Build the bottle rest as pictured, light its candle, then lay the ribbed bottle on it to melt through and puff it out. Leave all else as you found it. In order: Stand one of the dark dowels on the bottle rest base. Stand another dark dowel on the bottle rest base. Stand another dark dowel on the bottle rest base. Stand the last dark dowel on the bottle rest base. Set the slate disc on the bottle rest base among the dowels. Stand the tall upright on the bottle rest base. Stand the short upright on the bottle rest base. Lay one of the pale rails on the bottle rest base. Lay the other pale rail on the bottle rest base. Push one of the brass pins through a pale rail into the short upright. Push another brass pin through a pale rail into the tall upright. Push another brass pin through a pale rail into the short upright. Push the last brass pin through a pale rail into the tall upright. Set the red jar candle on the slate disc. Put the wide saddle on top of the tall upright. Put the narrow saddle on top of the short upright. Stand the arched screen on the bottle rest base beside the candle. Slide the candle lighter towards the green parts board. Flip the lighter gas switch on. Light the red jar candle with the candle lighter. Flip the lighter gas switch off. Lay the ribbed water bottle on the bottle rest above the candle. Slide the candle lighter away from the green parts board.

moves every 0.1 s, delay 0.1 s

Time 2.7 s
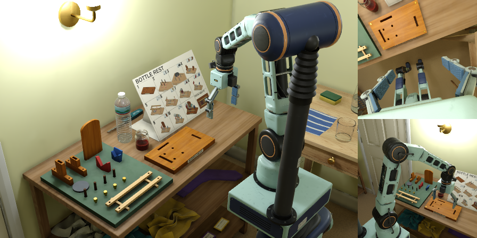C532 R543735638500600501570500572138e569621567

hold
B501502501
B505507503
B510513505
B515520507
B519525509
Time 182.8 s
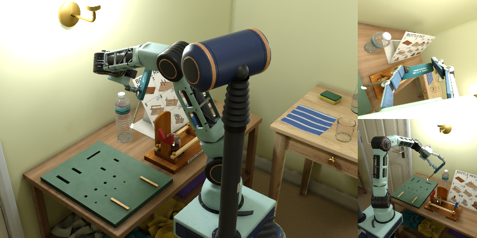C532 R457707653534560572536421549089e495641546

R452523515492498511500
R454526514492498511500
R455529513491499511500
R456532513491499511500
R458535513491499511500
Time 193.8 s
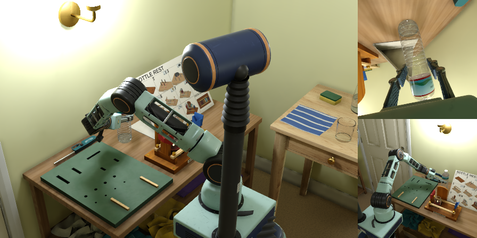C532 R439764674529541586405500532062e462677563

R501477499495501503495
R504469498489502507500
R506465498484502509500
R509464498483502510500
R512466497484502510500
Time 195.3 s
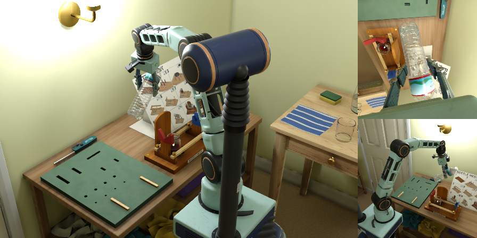C532 R472725664496597524413485547061e517641572

R537503490483502509500
R535508490483502509500
R534512491483502510500
R533515491483502510500
R531519491484502509500
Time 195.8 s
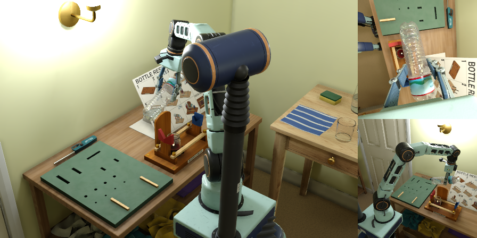C532 R491730659477597493418485555061e528644581

R528523492484502509500
R524527493484502509500
R519530495484502509500
R513533496484502509500
R508529497487502508500
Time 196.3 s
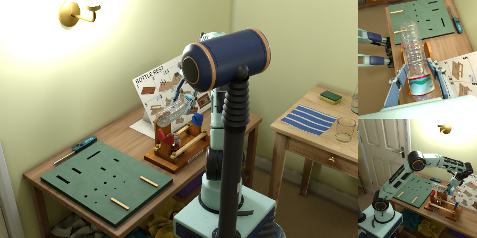C532 R503745656460585465422488562061e538657597

R505521498491501506500
R502511499495500503500
hold
R500500500
hold
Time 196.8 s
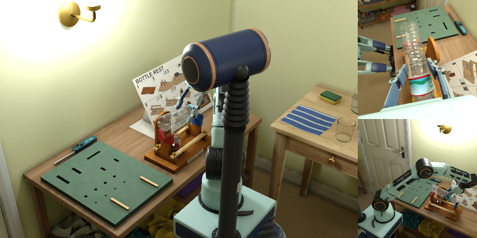C532 R504751655455579458424490564061e541664603

hold
hold
R501505500498500503500
R501510500495500505500
R501514500495499505500
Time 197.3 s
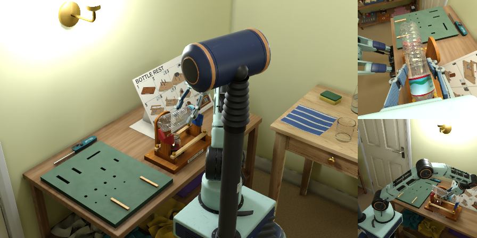C532 R505753655452575455424489564061e542667605

R500514500497499503500
R500511499
R501508500
R500504500
hold
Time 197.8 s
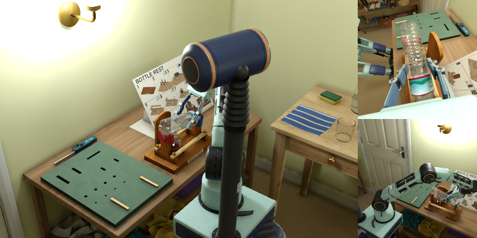C532 R505758655450573453424489564061e543671608

hold
R500500500500500500515
hold
hold
hold
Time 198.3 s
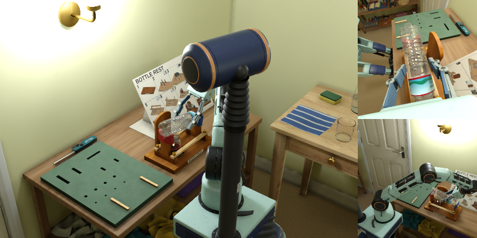C532 R505758655450573453424489564076e543671608

R500499500
R500493500
R500483500
R501469500
R500459499
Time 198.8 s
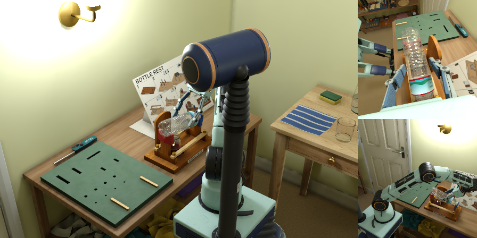C532 R505751655450573453424489564076e543668606

R495461498501500499500
R489469497503500498500
R476474495507501496500
R464478493510502493500
R454486490512502492500
